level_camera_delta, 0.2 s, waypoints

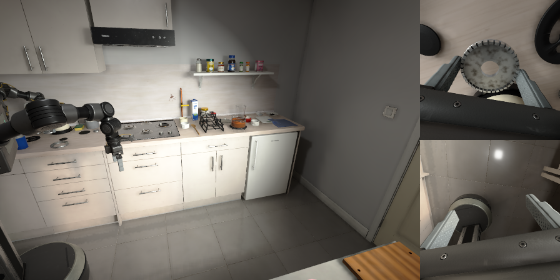R -474 541 918, 0 100 0, 60 0 -80, 110. L -1384 637 1633, 0 100 0, -97 -1 25, 89. Base. Camera 1618, 0 40 92, 100 -1 0

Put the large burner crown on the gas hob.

R500500500 L501446474500511500490 B500500500
